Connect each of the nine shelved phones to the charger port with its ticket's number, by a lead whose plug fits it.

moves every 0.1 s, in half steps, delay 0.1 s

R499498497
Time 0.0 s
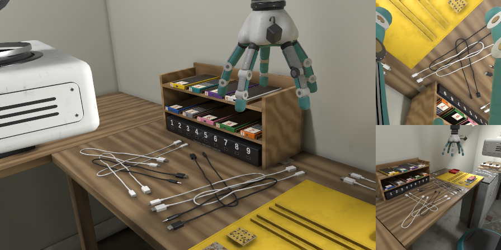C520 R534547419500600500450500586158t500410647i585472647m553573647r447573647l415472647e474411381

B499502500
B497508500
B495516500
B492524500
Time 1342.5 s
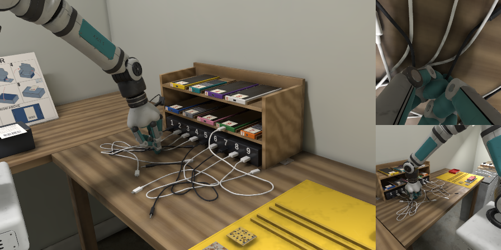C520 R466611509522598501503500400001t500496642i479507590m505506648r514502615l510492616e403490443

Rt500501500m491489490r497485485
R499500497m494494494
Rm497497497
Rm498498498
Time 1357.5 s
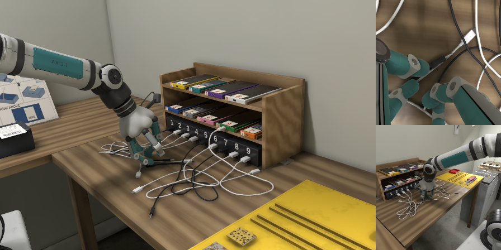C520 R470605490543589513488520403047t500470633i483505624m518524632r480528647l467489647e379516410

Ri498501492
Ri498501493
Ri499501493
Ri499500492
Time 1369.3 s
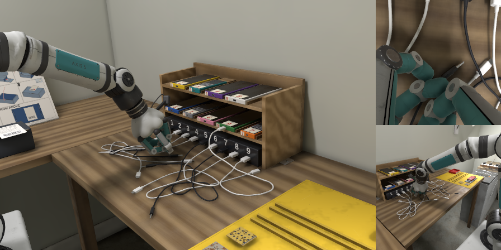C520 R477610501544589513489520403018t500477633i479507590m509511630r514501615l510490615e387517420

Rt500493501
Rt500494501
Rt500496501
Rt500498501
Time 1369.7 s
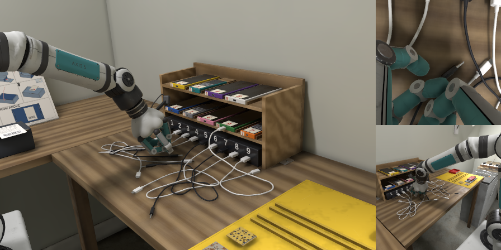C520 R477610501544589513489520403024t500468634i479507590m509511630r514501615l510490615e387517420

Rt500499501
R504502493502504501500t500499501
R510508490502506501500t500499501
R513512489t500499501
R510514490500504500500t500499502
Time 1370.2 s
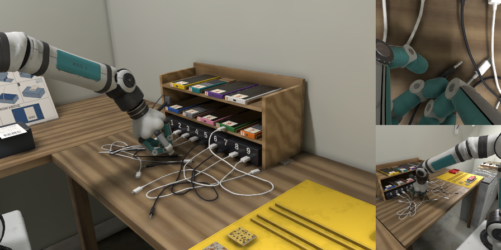C520 R478611500544589513486521403025t500467636i479507590m509511630r514501615l510490615e388518421

R506514497t500499502
R503510504500502500500t500499502
R501504510t500499502
R500500512502500501500t500498502
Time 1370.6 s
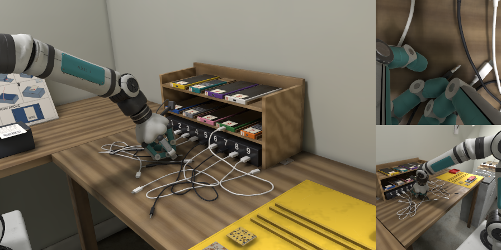C520 R479614500544589512484521403025t500466638i479507590m509511630r514501615l510490615e389518422

R500500512502498501500t500498502
R499500511503498499500t500497503
R497500510503498499500t500496504
R499500506502498501500t500495504
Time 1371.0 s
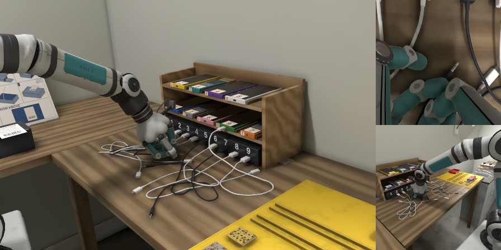C520 R479614503544589513485522404026t500465640i479507590m509511630r514501615l510490615e390518424

R501502503t500495504
Rt500494504
Rt500493504
Rt500493503
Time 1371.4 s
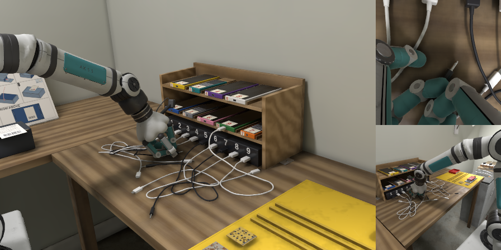C520 R479614504544589515486523404028t500462643i479507590m509511630r514501615l510490615e390518424

Rt500494501
Rt500496499
hold
Rt500499498
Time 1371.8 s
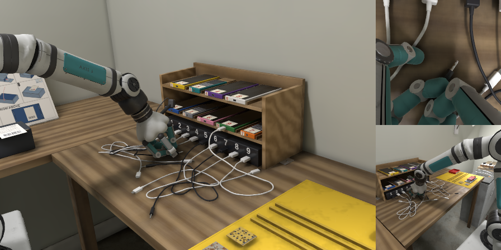C520 R479614504544589515486523404030t500459643i479507590m509511630r514501615l510490615e391518424

Rt500502498
Rt500505499
Rt500503504
hold
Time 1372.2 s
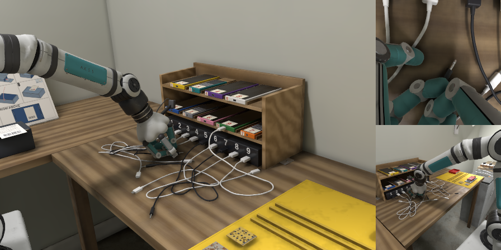C520 R479614504544589515486523404029t500460642i479507590m509511630r514501615l510490615e391518424

hold
hold
hold
hold
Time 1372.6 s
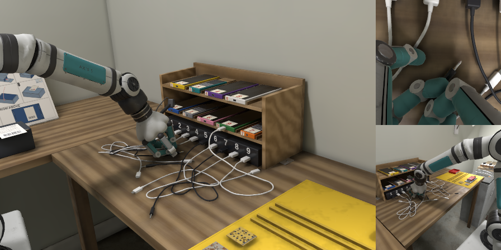C520 R479614504544589516486524404028t500461645i479507590m509511630r514501615l510490615e390518424

hold
hold
hold
hold
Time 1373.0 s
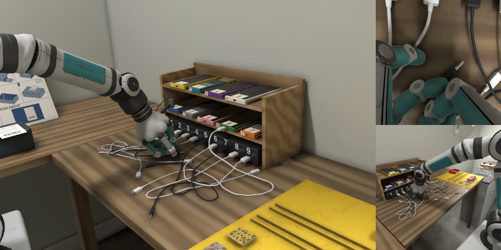C520 R479614504544589516486524404028t500461645i479507590m509511630r514501615l510490615e390518424

hold
R500492496t500511491i519494538m506511502r485508510l474496526
R497474494t500511483i575475562m508514503r470523517l406480532
R484452491496500503500t500508486i625459539l382473512
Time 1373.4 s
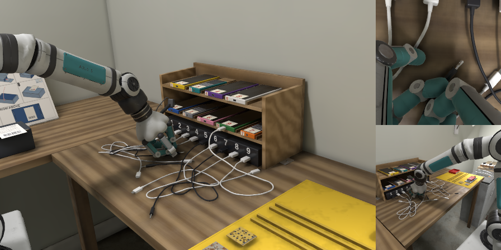C520 R479613504543589515486523404027t500464644i480507596m510513631r512503617l508490619e390518424

R468440487497500505500t500500495m504505500l405478490
R453450481495500509500i569479484r492507502l428485476
R449448481495498509500t500497502l462495472
R455452482495498509500t500498502i513496491l475497475
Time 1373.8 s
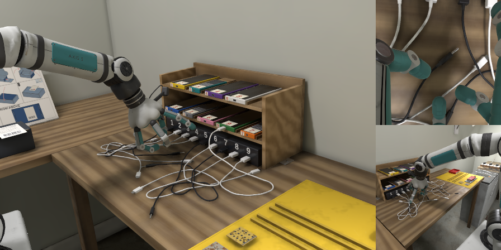C520 R473602502540591513485521403041t500472632i598468640m517524633r484523632l398464638e385517418

R469464485498500508500i509497493l494500494
R483482493t500500499i507498494l503500503
R495494497l505500506
Rt500500499i502499498l503500503
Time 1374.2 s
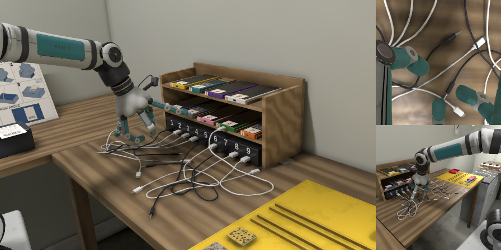C520 R466594499536593512485518403044t500470634i611464631m518524633r483525632l383463625e381516413

Ri503499497l502500502
hold
hold
hold
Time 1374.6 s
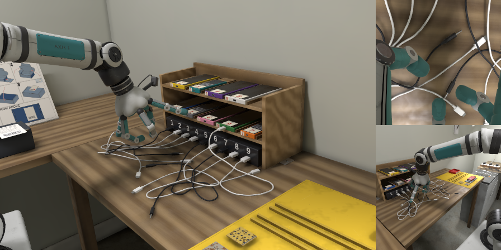C520 R466594499536593512485518403044t500470632i612464630m518524633r483525632l386463628e381516413

hold
Ri505498495r505492502l498499497
Ri498501501r504494503l505501504
Ri486505511r503495503l515505512
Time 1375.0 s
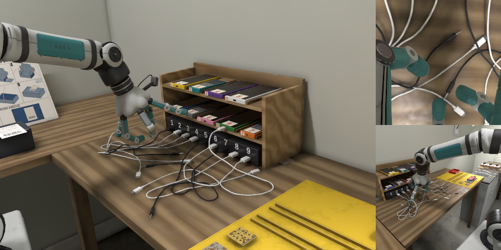C520 R466594499536593512485518403043t500470632i612463630m518524633r484524633l387463629e381516413

Ri483506513r499501505l512504510
Ri479507514r498503505l521507513
Ri478507512r497504505l522507511
Ri477507510r497504505l523508510
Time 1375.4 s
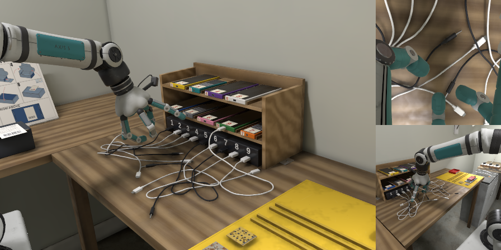C520 R466594499536593512485518403042t500470633i594470643m518524633r485522639l408470645e381516413

Ri476507508r497504505l524508508
Ri476508506r497504505l521507505
Ri476508504r497503503l517506503
Ri476508502l512504501
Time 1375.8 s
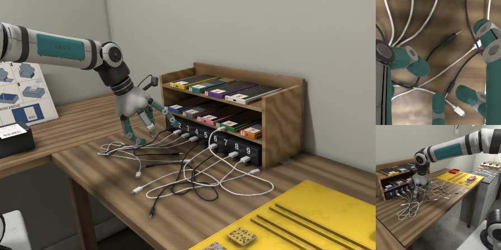C520 R466594499536593512485518403046t500470633i566479653m518524633r481527645l436479655e381516413

Ri476508500l509503500
R501500498i476508498l508502499
R507506499501502498500i476508496l507502499
R514512499500502496500i477508494l507502498
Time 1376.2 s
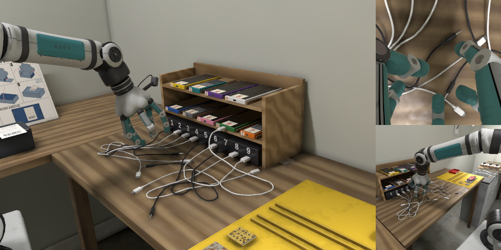C520 R466595499536593512485518403047t500470633i537488654m518524633r480528646l448483655e381516414

R522520501501504494500i478507492l507502498
R530526503504506493500i478507490l507502498
R535530503504506493500i479506488l507502497
R533528502502506492500i481506487l507502497
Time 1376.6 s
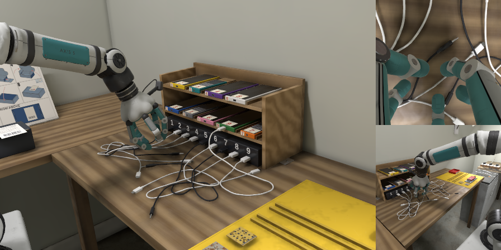C520 R470599500540591512483520404047t500470633i513496646m518524633r480528646l455485653e383517416

R524524502501506494500i482506485l507502497
R518516501503504495500i484506484l507502496
R510508499i485505483l505502497
Ri489503485
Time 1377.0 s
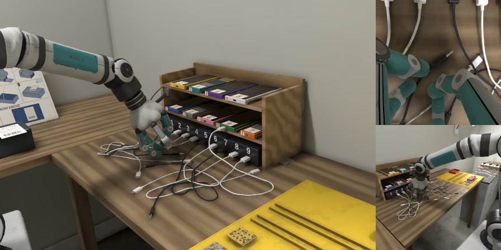C520 R477605501544589512480523405047t500470633i488504627m518524633r480528646l465488648e387517420

Ri493502488
Ri496501490
Ri498501492
Ri499500492
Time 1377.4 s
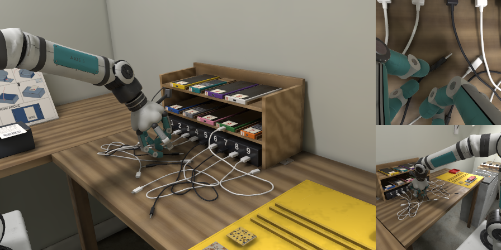C520 R477605501545589512480523405047t500470633i480506613m518524633r480528646l467489647e386517419

Ri500500493
Ri500500493
Ri501500493
Ri501500493
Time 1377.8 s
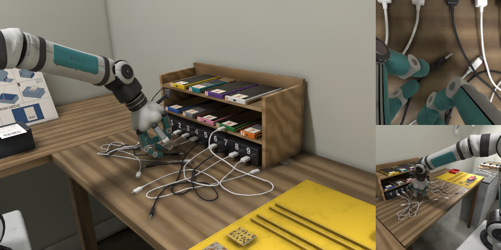C520 R477605501544589512480523405047t500470633i479507602m518524633r480528646l467489647e386517419

Ri501500493
Ri501500494
hold
hold
Rr504495500l506502500
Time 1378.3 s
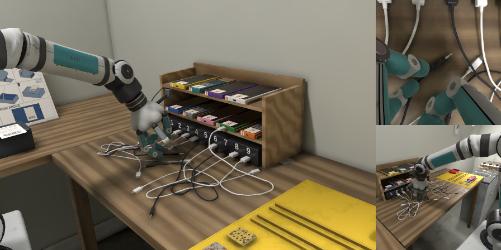C520 R477605501544589512480523405047t500470633i480507593m518524633r480528646l467489647e386517419

Rr506492501l510503502
Rr511485494l519506493
Rr513483490l520507490
Rr512483489l520507489
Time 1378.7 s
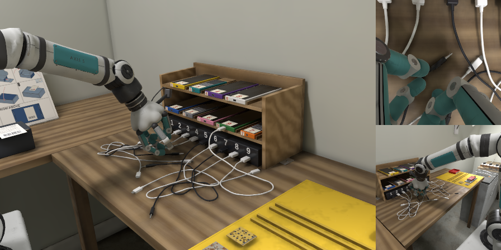C520 R477605501544589512480523405038t500470633i480507593m518524633r487517644l480493645e386517419

Rr511485487l518506487
Rr510486486l517506486
Rr508485485l516507485
Rr506485484l514508484
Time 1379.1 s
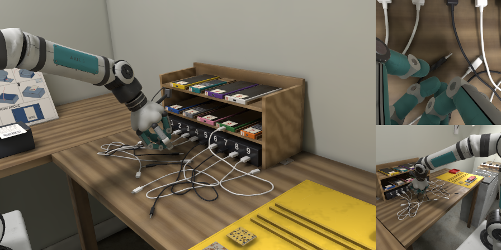C520 R477605501544589512480523405028t500470632i480507593m518524633r502505632l499495633e386517419

Rr504485484l513510484
Rr503484484l512511484
Rr501484483l511512483
Rr500484483l510512483
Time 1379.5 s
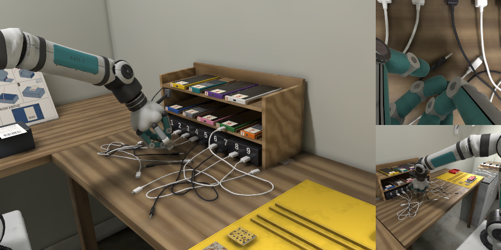C520 R477605501544589512480523405031t500470633i480507593m518524633r511502624l508492624e386517419

Rr499484483l509513483
Rr499484483l509513483
Rr498484483l508514483
Rr498484483l508514483
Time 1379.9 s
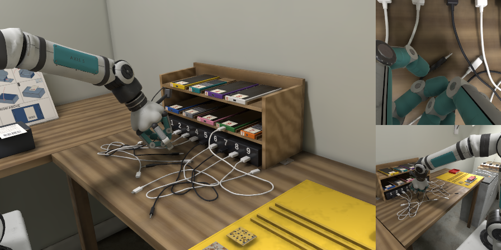C520 R477605501544589512480523405033t500470633i480507593m518524633r513501619l510492620e386517419

Rl508514483
Rr497484483l507514483
hold
Rl507514483
Ri500500501r497484483
hold
Rl507514483
hold
Rr497485483
hold
Rr498488488l505512488
Rl505511488
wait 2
Rm496494502
hold
Rm494491497
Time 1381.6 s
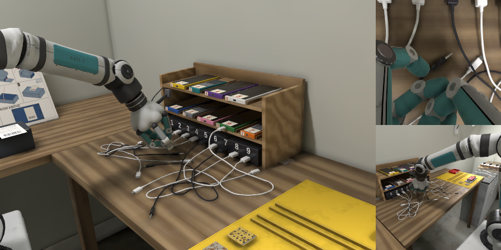C520 R477605501544589512480523405032t500470633i480507592m516522634r514501617l511491617e386517419

Rm492489492
Rm492490491
Rm493490491r497488488
Rm493490490r497488488l505511488
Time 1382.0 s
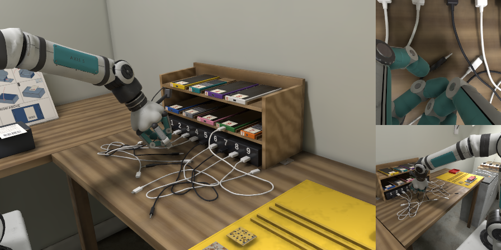C520 R477605501544589512480523405025t500470633i480507592m510513630r514501616l511491616e386517419

Rm492491490r497488488
Rm492491490r497488488l505511488
Rm492491490r497488488
hold
Rm492491490r497488488l505511488
R501500498m496496495r499494494l503506494
R504510500m495496495
R510520503
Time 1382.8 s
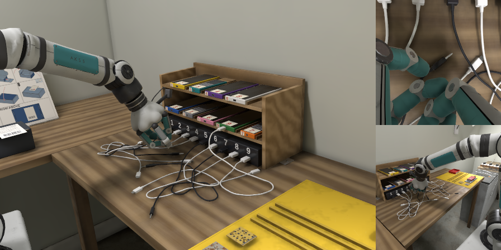C520 R477606501545589512480523405023t500470633i479507591m509511630r514501615l510490615e387517420

R515532506m496496495
R518536505
R511530501
R504520500
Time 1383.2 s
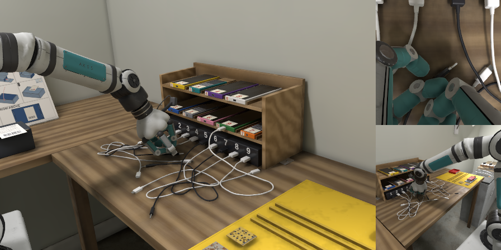C520 R480613502544589512480523405023t500470633i479507591m509511630r514501615l510490616e391518424

R502510501
R500504504
R499500511500498500500
R499498511
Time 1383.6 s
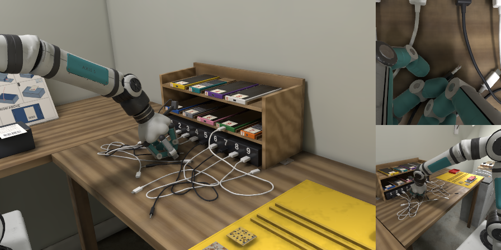C520 R481615504544589512480523405023t500470633i479507591m509511630r514501615l510490616e392519426

R500498509500498500500
R499496506
hold
hold
